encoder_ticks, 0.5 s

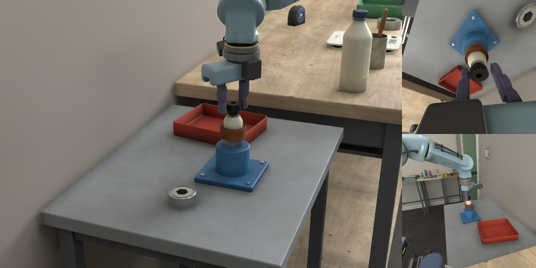R joints 1 37 34 80 -45 82 -133, 599 187 152, 0 -1 -100, 58 81 0, 37. Torso joints 458. Camera 262 1191 555, 35 -84 -41, -92 -38 -1
2057,2471,2434,2953,1534,2985,535,37,458

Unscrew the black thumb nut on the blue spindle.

1959,2444,2295,2956,1631,2962,1167,37,458
